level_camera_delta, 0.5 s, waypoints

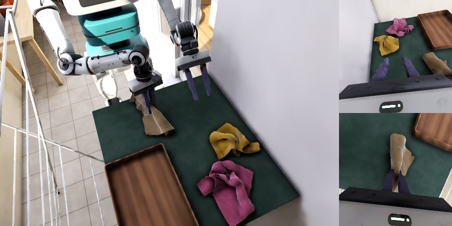R -102 730 535, 8 98 -20, -83 -5 -55, 15. L 113 649 543, 27 71 -66, -92 -1 -38, 50. Base. Camera 784, -3 82 57, 100 3 0

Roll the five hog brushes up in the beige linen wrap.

R500493499500496500493 L500500500 B500500500
